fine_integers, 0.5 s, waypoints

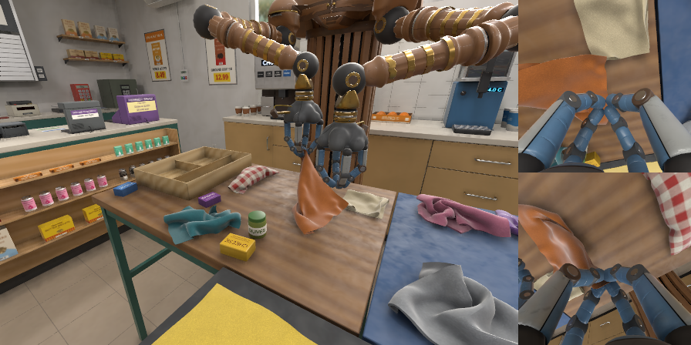R 503 72 158, 0 1 -100, -98 -17 0, 4, tips 0 -12 176, 10 -2 175, 1 12 176, -11 3 175. L 603 234 113, 0 0 -100, -48 88 0, 12, tips 0 17 176, 12 1 175, 0 -14 176, -11 1 175. Base. Camera 1256 401 391, -77 -53 -36, -56 83 -2
50331,7158,15788,-24021,20150,25,357,0,-1163,17600,993,-188,17498,91,1155,17568,-1055,297,17521,60284,23412,11289,-7791,30419,0,1153,0,1678,17646,1201,76,17523,7,-1435,17597,-1133,86,17511,0,0,0

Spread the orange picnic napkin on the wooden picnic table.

52417,4106,20164,-25891,17814,43,0,0,-248,17062,-395,39,16641,-19,-331,16640,374,23,16589,59945,21837,16457,-8958,30103,-6,0,0,1035,17906,882,26,17910,7,-1015,17881,-888,8,17880,-6,21,3
